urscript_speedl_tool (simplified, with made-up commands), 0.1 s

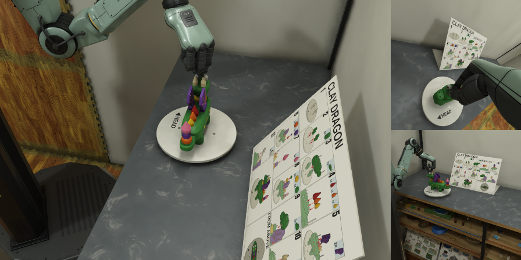R 3 529 777, -1 100 0, 52 0 -86, 0, tips 20 50 148, 22 64 149, 8 53 86, -13 49 76. Base. Camera 715, 0 69 72, 100 1 0

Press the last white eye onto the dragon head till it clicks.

speedl(in_tool([0.000, 0.000, 0.000, 0.00, -0.02, -0.56]), a=5)
rq_move(254)
set_thumb([0.002, -0.011, 0.004])
set_index([0.000, 0.000, 0.000])
set_middle([0.000, 0.000, 0.000])
set_ring([0.000, 0.000, 0.000])
set_base([0.000, 0.000, 0.00])
